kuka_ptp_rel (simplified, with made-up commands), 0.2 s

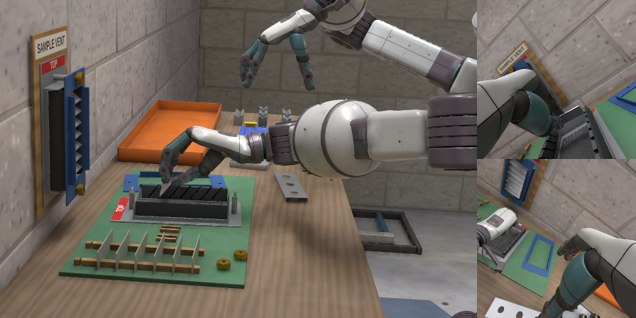R joints 146 35 -79 112 77 -96 75, 700 -17 259, 0 0 -100, 100 0 0, 119, tips 21 -14 152, 30 130 154, 6 130 155. L joints -39 131 66 112 8 -64 99, 912 203 84, 67 11 -73, -74 -2 -68, 0, tips 22 -50 153, 30 -67 155, 6 -68 154. Torso joints 270. Base. Camera 757 1595 512, 2 -96 -26, -100 -3 5

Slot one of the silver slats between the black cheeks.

L: PTP_REL {A1 -0.73, A2 0.13, A3 0.16, A4 -0.15, A5 -1.66, A6 -0.74, A7 1.30}
L: GRIP(0.1)
